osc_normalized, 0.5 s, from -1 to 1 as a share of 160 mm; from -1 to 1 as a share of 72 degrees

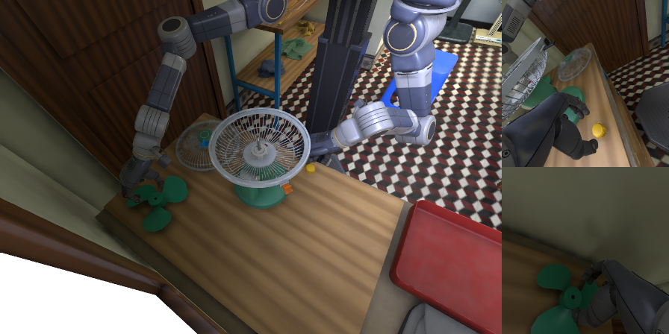R 708 -248 92, 0 0 -100, 94 -33 0, 56, tips 15 11 124, 24 82 125, 6 82 125, -10 40 66, -22 39 59. L 334 115 78, 0 1 -100, -26 97 1, 47, tips 15 -15 124, 23 -78 126, 6 -78 125, -10 -40 66, -21 -39 59. Base. Camera 788 240 686, -44 -38 -82, -56 82 -8

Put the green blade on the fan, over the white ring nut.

[0.003, -0.003, -0.178, 0.000, 0.000, 0.000, -0.15, 0.000, 0.000, 0.000, 0.000, 0.000, 0.000, 0.000, 0.000, 0.000, 0.000, 0.000, 0.000, 0.000, 0.000, 0.000, 0.008, -0.004, -0.156, -0.007, 0.001, 0.007, 0.01, 0.000, 0.000, 0.000, 0.000, 0.000, 0.000, 0.000, 0.000, 0.000, 0.000, 0.000, 0.000, 0.000, 0.000, 0.000, 0.000, 0.000, 0.000]
